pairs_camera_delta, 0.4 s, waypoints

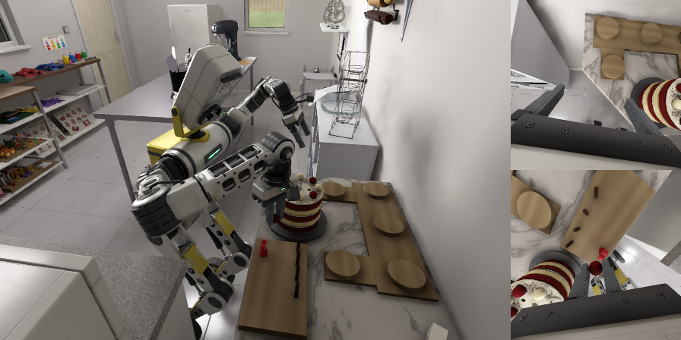R 51 126 738, 0 85 53, -81 31 -50, 23. L 196 -127 1101, 48 82 32, -32 50 -80, 110. Base. Camera 676, 0 -85 -53

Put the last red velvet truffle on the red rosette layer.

R: position x=+37 y=-82 z=+81 rotation rx=+0.2 ry=+0.0 rz=-0.1 grip=-1 | L: position x=+0 y=+0 z=+0 | base forward=+0 left=+0 turn_left=+0.0
